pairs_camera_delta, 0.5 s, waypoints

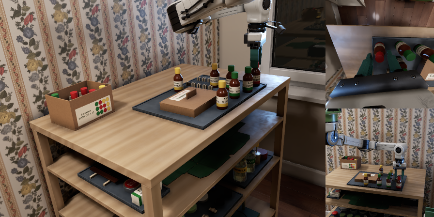R 367 -179 1175, 8 92 38, -48 37 -80, 42. Base. Camera 412, -8 -92 -38

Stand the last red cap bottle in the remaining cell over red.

position x=+0 y=+4 z=+2 rotation rx=+0.0 ry=-0.3 rz=-0.2 grip=-40 | base forward=+0 left=+0 turn_left=+0.0
